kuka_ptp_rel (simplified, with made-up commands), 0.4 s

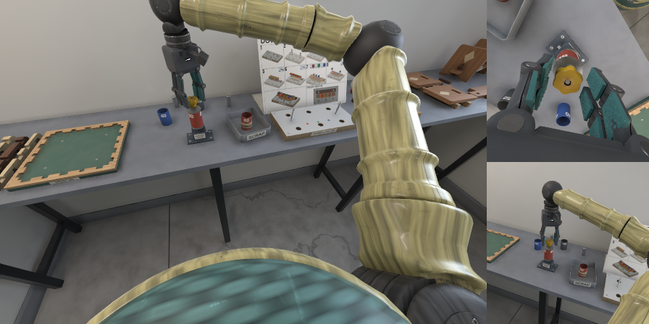R joints 110 28 92 98 109 98 -139, 697 1 168, 0 0 -100, -51 86 0, 49. Torso joints 466. Camera 127 -21 454, 65 -17 -74, -26 -97 0

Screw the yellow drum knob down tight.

PTP_REL {A1 -0.02, A2 0.05, A3 0.04, A4 0.01, A5 0.00, A6 -0.02, A7 -0.35}
GRIP(32.7)
